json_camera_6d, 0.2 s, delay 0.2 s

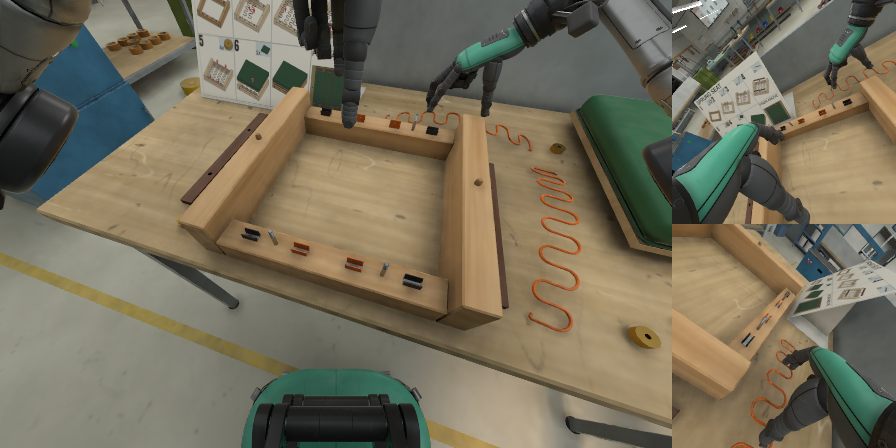R 266 -254 488, 3 56 83, -96 -22 19, 96, tips 15 -9 124, 24 103 125, 6 103 125, -10 41 66, -22 39 60. L 13 -160 263, 0 56 83, 0 83 -56, 96, tips 15 12 123, 23 -106 124, 6 -106 125, -10 -40 66, -22 -39 60. Base. Head 0 38. Camera 324, 0 -56 -83
{"right": {"position": [0.266, -0.254, 0.488], "rotation": [-0.293, 0.795, -0.532, -0.956, -0.224, 0.191], "gripper": 0.096, "thumb": [0.015, -0.009, 0.124], "index": [0.024, 0.103, 0.125], "middle": [0.006, 0.103, 0.125], "ring": [-0.010, 0.041, 0.066], "little": [-0.022, 0.039, 0.060]}, "left": {"position": [0.013, -0.160, 0.263], "rotation": [1.000, -0.002, -0.002, 0.001, 0.832, -0.555], "gripper": 0.096, "thumb": [0.015, 0.012, 0.123], "index": [0.023, -0.106, 0.124], "middle": [0.006, -0.106, 0.125], "ring": [-0.010, -0.040, 0.066], "little": [-0.022, -0.039, 0.060]}, "base": [0.000, 0.000, 0.000], "head": [0.000, 0.662]}

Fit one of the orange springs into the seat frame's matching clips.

{"right": {"position": [0.266, -0.238, 0.511], "rotation": [-0.294, 0.799, -0.525, -0.955, -0.226, 0.190], "gripper": 0.096, "thumb": [0.016, -0.010, 0.124], "index": [0.024, 0.103, 0.125], "middle": [0.006, 0.104, 0.125], "ring": [-0.010, 0.040, 0.066], "little": [-0.021, 0.039, 0.060]}, "left": {"position": [0.013, -0.160, 0.263], "rotation": [1.000, -0.002, -0.002, 0.001, 0.832, -0.555], "gripper": 0.096, "thumb": [0.015, 0.012, 0.123], "index": [0.023, -0.106, 0.124], "middle": [0.005, -0.106, 0.125], "ring": [-0.010, -0.040, 0.066], "little": [-0.021, -0.039, 0.060]}, "base": [0.000, 0.000, 0.000], "head": [0.000, 0.662]}
